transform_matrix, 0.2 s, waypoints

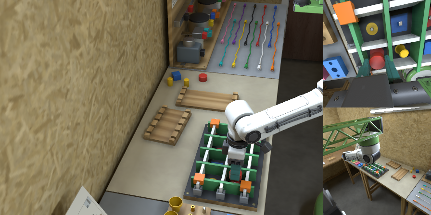R 573 485 80, 0 0 -100, 2 -100 0, 38. Base. Camera 474 1520 1081, 25 -77 -59, -96 -28 -4
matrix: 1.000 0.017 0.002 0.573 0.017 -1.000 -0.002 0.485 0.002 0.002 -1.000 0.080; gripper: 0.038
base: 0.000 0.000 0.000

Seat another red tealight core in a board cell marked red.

matrix: 1.000 0.016 0.003 0.573 0.016 -1.000 0.000 0.485 0.003 0.000 -1.000 0.062; gripper: 0.000
